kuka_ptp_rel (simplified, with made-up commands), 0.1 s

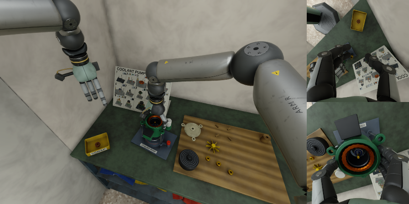R joints 101 6 -118 79 -65 17 113, 570 -18 1038, -2 2 -100, 64 77 0, 96, tips 0 -57 145, 23 51 147, 0 56 147, -23 52 147. L joints 126 32 -126 88 -76 31 -10, 589 251 1224, 0 0 -100, 87 49 0, 35, tips 0 27 145, 23 -26 146, 0 -26 146, -23 -103 129. Torso joints 888. Base. Head -1 45. Camera 141 0 1617, 70 -1 -71, -2 -100 0

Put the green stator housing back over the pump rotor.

R: PTP_REL {A1 -0.04, A2 -0.04, A3 -0.03, A4 -0.13, A5 0.02, A6 0.01, A7 -0.07}
R: GRIP(81.1)
